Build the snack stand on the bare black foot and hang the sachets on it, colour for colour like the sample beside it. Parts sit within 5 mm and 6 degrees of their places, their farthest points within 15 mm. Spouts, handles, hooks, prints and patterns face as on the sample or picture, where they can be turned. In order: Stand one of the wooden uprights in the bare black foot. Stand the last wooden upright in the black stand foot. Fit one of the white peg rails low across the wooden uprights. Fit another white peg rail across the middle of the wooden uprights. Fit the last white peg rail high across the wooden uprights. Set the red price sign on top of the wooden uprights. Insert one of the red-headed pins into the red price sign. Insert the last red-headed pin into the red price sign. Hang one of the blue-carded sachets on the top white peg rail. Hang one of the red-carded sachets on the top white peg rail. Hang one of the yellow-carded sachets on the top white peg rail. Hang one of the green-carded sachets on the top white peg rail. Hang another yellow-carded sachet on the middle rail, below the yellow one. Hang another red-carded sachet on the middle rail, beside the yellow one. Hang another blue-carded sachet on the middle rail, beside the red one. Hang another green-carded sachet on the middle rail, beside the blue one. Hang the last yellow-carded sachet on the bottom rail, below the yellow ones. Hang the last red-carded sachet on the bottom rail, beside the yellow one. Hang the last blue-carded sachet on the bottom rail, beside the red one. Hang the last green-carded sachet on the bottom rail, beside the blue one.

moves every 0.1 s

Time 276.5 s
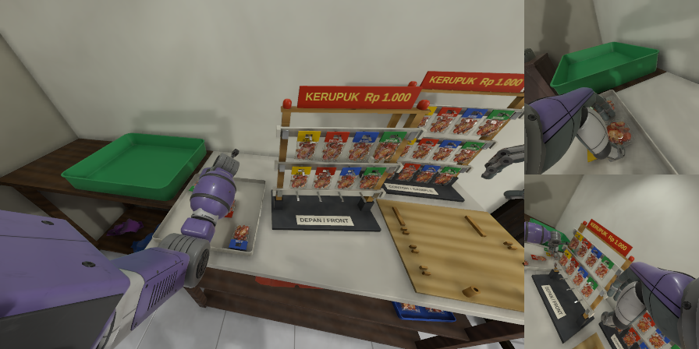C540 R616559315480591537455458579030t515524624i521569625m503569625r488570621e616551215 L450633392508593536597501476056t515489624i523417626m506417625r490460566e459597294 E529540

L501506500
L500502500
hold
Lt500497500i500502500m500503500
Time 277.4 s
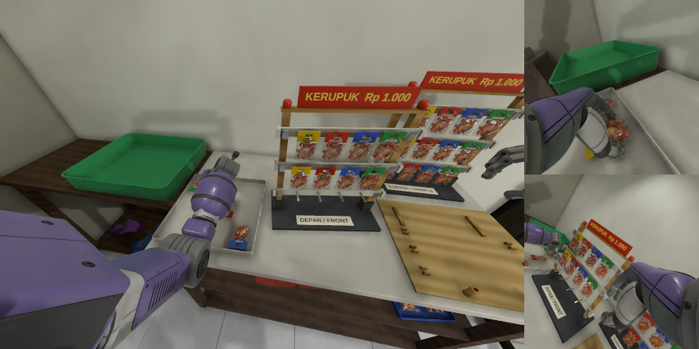C540 R616559315480591537455458579030t515524624i521569625m503569625r488570621e616551215 L450635392508593536597501476049t515486624i523422626m506421625r490460566e459597294 E529540

Lt501494500i500501500m500502500
Lr500500497
Lm500503500r500500497
hold
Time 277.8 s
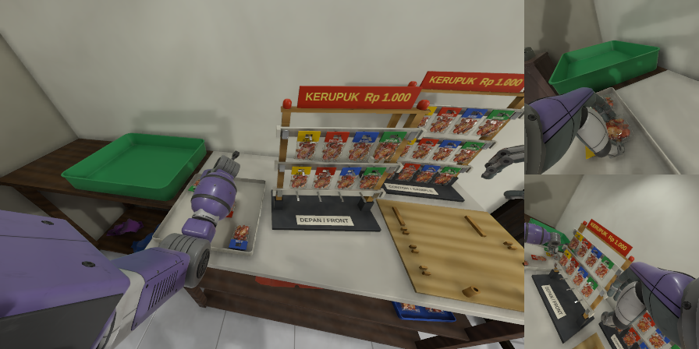C540 R616559315480591537455458579030t515524624i521569625m503569625r488570621e616551215 L450635392508593536597501476048t515484625i524422626m507421626r490460562e459597294 E529540

hold
L500490500
L501479499500501501500
L507471491501507507500
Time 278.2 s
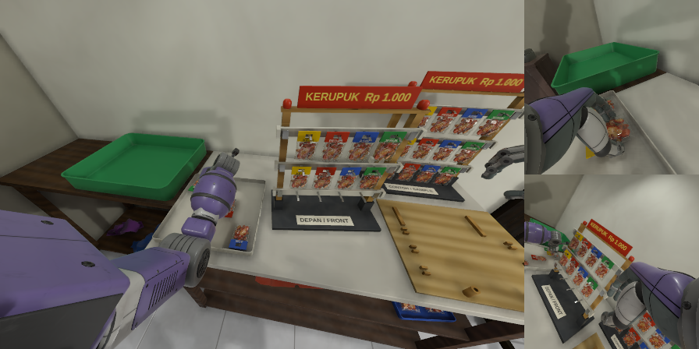C540 R616559315480591537455458579030t515524624i521569625m503569625r488570621e616551215 L451630392508593536597501476047t515484625i524422626m507421626r490460561e459597294 E529540

L514471481502514514500
L521477473503520519500t499496499i500503499m500504499r500499500
L524486470503523522500
L526492468503524524500
